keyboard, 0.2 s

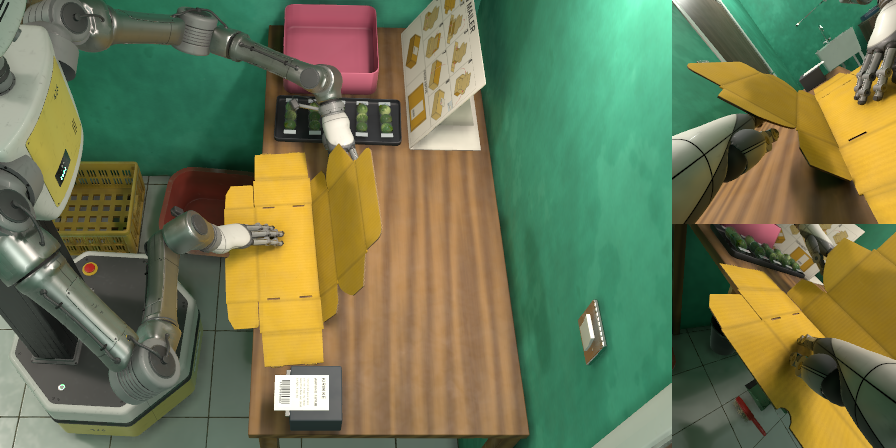R -187 1631 898, -3 100 -1, 88 3 47, 42, tips 30 105 101, 29 156 104, 4 170 104, -19 157 104. L 63 1572 1104, 11 93 -34, -29 35 89, 40, tips 30 -104 101, 29 -157 103, 5 -165 110, -19 -156 105. Base. Camera 2418, 3 85 52, 100 -4 0

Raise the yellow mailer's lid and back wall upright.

R> x15 middle 0 -4 3 ring 0 -1 1 L> a47 r14 s3 i2 j1
